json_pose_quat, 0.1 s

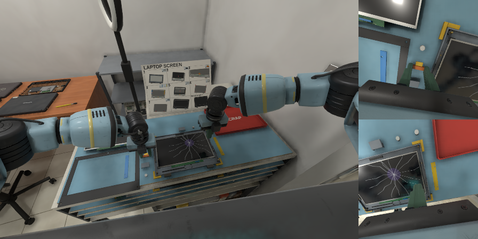R 469 -202 96, 1 0 -100, 7 -100 0, 0. L 452 98 26, 0 1 -100, 7 -100 -1, 29. Base. Head -8 45. Camera 101 -11 589, 70 -10 -71, -14 -99 0
{"right": {"position": [0.469, -0.202, 0.096], "rotation": [0.000, -0.999, -0.034, -0.006], "gripper": 0.000}, "left": {"position": [0.452, 0.098, 0.026], "rotation": [0.006, -0.999, -0.033, -0.001], "gripper": 0.029}, "base": [0.000, 0.000, 0.000], "head": [-0.140, 0.784]}

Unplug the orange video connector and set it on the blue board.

{"right": {"position": [0.470, -0.202, 0.096]}, "left": {"position": [0.452, 0.098, 0.023], "rotation": [0.008, -0.999, -0.033, 0.000], "gripper": 0.000}, "head": [-0.143, 0.785]}
